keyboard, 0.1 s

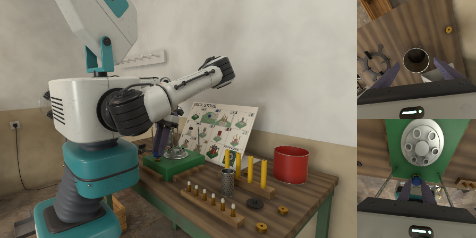R -99 302 856, -26 94 -22, 64 0 -77, 31. L -82 272 1268, 0 100 0, 91 0 42, 118. Base. Camera 398, -1 18 98, 100 3 0

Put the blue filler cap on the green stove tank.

R> d1 x31
